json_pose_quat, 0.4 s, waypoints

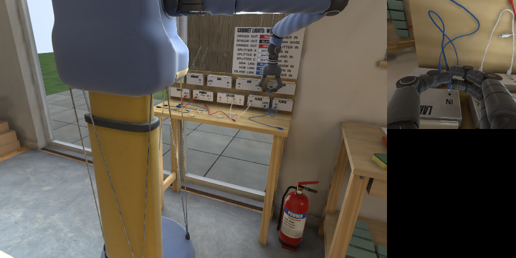R 687 -514 1007, 12 0 -99, 2 100 0, 0, tips 0 -11 159, 15 4 160, -15 11 161. Camera -963 -661 1377, 86 34 -37, 38 -93 1
{"arm": {"position": [0.687, -0.514, 1.007], "rotation": [0.059, 0.008, 0.998, 0.000], "gripper": 0.000, "thumb": [0.000, -0.011, 0.159], "index": [0.015, 0.004, 0.160], "middle": [-0.015, 0.011, 0.161]}}

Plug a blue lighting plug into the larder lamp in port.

{"arm": {"position": [0.670, -0.481, 0.917], "rotation": [0.052, 0.012, 0.999, 0.004], "thumb": [0.000, 0.003, 0.149], "index": [0.015, -0.005, 0.153], "middle": [-0.015, -0.003, 0.153]}}
